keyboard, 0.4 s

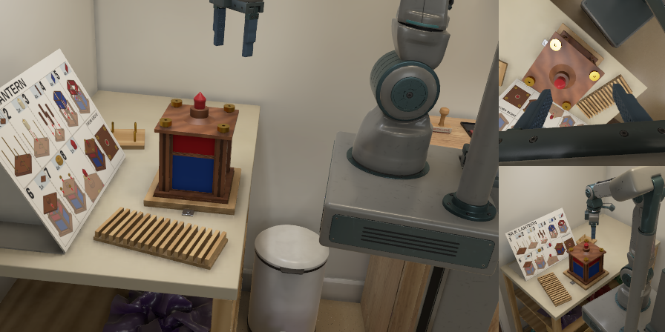R -12 272 1095, -1 100 0, 65 0 -76, 80. Base. Camera 619, 4 44 90, 100 -8 0

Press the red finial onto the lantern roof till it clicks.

esc
